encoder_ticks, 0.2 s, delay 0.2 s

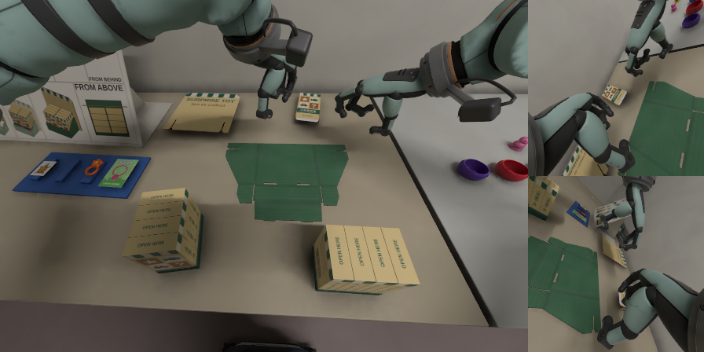R joints 121 84 -82 109 125 -54 10, 592 -148 98, 8 12 -99, 57 81 14, 30, tips 13 10 91, 13 68 91, 6 37 63. L joints 124 49 -66 97 112 -97 79, 588 -2 131, -7 4 -100, -88 47 8, 30, tips 13 -10 91, 13 -68 91, 5 -37 62. Torso joints 60. Base. Head 3 29. Camera 297 4 326, 60 4 -80, 4 -100 -2
3424,3002,1115,3292,3475,1439,2161,30,13,10,91,13,68,91,6,37,63,3458,2611,1293,3153,3324,947,2946,30,13,-10,91,13,-68,91,5,-37,62,60,0,0,2048,2080,2372

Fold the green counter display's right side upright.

3408,3000,1113,3298,3456,1457,2158,30,13,10,90,13,69,91,6,37,63,3428,2613,1287,3180,3285,970,2954,30,13,-10,90,13,-68,91,5,-37,63,60,0,0,2048,2080,2372
